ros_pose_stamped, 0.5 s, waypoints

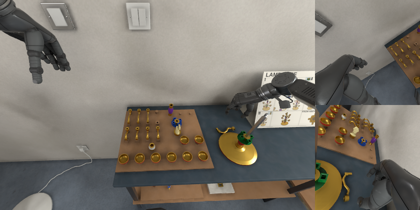R 512 -431 108, -1 0 -100, 40 91 0, 37, tips 15 11 124, 15 82 125, 7 44 74, -10 40 66, -22 39 60. L 445 241 408, -26 0 -97, -97 0 26, 96, tips 15 12 123, 21 -106 124, 4 -106 125, -13 -107 122, -28 -104 102. Base. Head -5 39. Camera 117 -8 582, 72 -6 -69, -8 -100 1
right_pose: {position: {x: 0.5123, y: -0.4311, z: 0.1078}, orientation: {x: -0.207, y: -0.978, z: -0.001, w: 0.005}}
right_gripper: {position: 0.0367}
right_thumb: {thumb_x: 0.0148, thumb_y: 0.0112, thumb_z: 0.1243}
right_index: {index_x: 0.0150, index_y: 0.0821, index_z: 0.1254}
right_middle: {middle_x: 0.0066, middle_y: 0.0436, middle_z: 0.0738}
right_ring: {ring_x: -0.0099, ring_y: 0.0400, ring_z: 0.0660}
right_little: {little_x: -0.0216, little_y: 0.0388, little_z: 0.0596}
left_pose: {position: {x: 0.4452, y: 0.2415, z: 0.4077}, orientation: {x: 0.702, y: -0.700, z: -0.094, w: 0.091}}
left_gripper: {position: 0.0960}
left_thumb: {thumb_x: 0.0150, thumb_y: 0.0120, thumb_z: 0.1231}
left_index: {index_x: 0.0211, index_y: -0.1056, index_z: 0.1242}
left_middle: {middle_x: 0.0040, middle_y: -0.1062, middle_z: 0.1253}
left_ring: {ring_x: -0.0126, ring_y: -0.1069, ring_z: 0.1215}
left_little: {little_x: -0.0281, little_y: -0.1044, little_z: 0.1022}
base: {forward: 0.0000, left: 0.0000, turn_left: 0.000}
head: {pan: -0.082, tilt: 0.687}

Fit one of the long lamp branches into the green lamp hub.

right_pose: {position: {x: 0.5091, y: -0.4425, z: 0.1037}, orientation: {x: -0.286, y: -0.957, z: -0.013, w: 0.041}}
right_gripper: {position: 0.0174}
right_thumb: {thumb_x: 0.0149, thumb_y: 0.0245, thumb_z: 0.1243}
right_index: {index_x: 0.0150, index_y: 0.0686, index_z: 0.1255}
right_middle: {middle_x: 0.0066, middle_y: 0.0439, middle_z: 0.0732}
right_ring: {ring_x: -0.0100, ring_y: 0.0403, ring_z: 0.0655}
right_little: {little_x: -0.0214, little_y: 0.0387, little_z: 0.0596}
left_pose: {position: {x: 0.4448, y: 0.2414, z: 0.4079}, orientation: {x: 0.702, y: -0.701, z: -0.094, w: 0.091}}
base: {forward: -0.0001, left: 0.0000, turn_left: 0.000}
